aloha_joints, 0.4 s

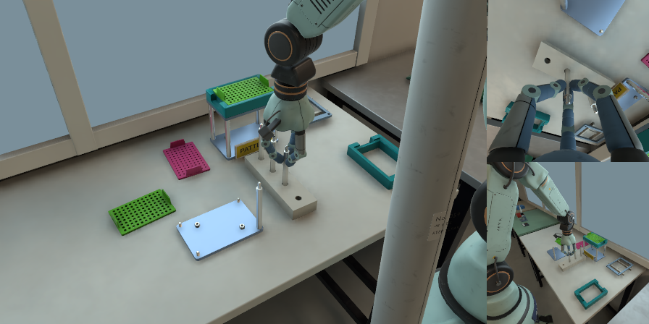R joints -30 13 122 -7 37 21, 331 194 100, 0 0 -100, 97 24 0, 6, tips 0 -12 146, 10 6 146, -9 6 146. Torso joints 272. Base. Camera -291 432 634, 75 -18 -64, -25 -97 -2
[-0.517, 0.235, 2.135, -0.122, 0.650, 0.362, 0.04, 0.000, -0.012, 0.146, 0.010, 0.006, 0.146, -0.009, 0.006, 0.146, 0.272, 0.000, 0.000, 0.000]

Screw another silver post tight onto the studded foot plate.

[-0.536, 0.175, 2.100, -0.111, 0.744, 0.279, 0.00, 0.000, 0.000, 0.141, -0.004, -0.003, 0.137, 0.005, -0.003, 0.138, 0.272, 0.000, 0.000, 0.000]
